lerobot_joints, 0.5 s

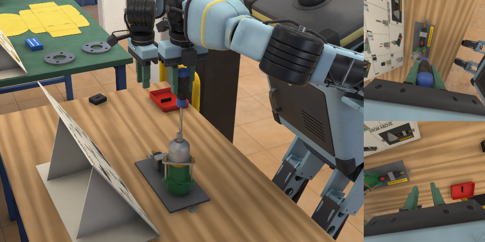R joints 135 56 -110 116 102 -84 57, 435 -269 211, 0 0 -100, 0 -100 0, 31. L joints 133 8 -92 91 111 -90 -10, 429 -34 298, 1 -1 -100, -100 4 -1, 29. Torso joints 451. Base. Camera 924 925 849, -39 -76 -51, -89 45 2
{"right_j1.pos": 134.9, "right_j2.pos": 56.0, "right_j3.pos": -109.9, "right_j4.pos": 116.3, "right_j5.pos": 101.7, "right_j6.pos": -84.2, "right_j7.pos": 57.4, "right_grip.pos": 28, "left_j1.pos": 133.1, "left_j2.pos": 8.0, "left_j3.pos": -92.1, "left_j4.pos": 90.7, "left_j5.pos": 111.2, "left_j6.pos": -90.0, "left_j7.pos": -10.1, "left_grip.pos": 26, "t1.pos": 451.1, "forward.pos": 0.0, "left.pos": 0.0, "turn_left.pos": 0.0}

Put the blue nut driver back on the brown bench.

{"right_j1.pos": 135.1, "right_j2.pos": 56.1, "right_j3.pos": -109.8, "right_j4.pos": 116.3, "right_j5.pos": 101.8, "right_j6.pos": -84.3, "right_j7.pos": 57.4, "right_grip.pos": 28, "left_j1.pos": 136.9, "left_j2.pos": 8.1, "left_j3.pos": -93.3, "left_j4.pos": 90.9, "left_j5.pos": 114.8, "left_j6.pos": -89.5, "left_j7.pos": 7.8, "left_grip.pos": 0, "t1.pos": 450.4, "forward.pos": 0.0, "left.pos": 0.0, "turn_left.pos": 0.0}
